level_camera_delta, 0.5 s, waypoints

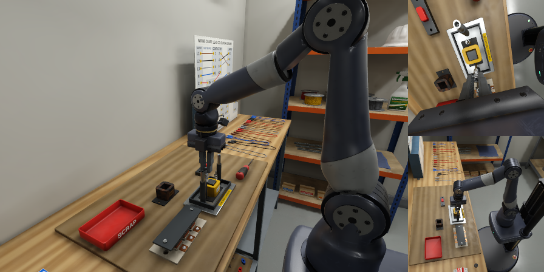R 5 344 611, 0 100 0, 89 0 -45, 12. Base. Camera 489, 0 36 93, 100 1 0

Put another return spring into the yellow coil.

R500550500500500500496 B500500500
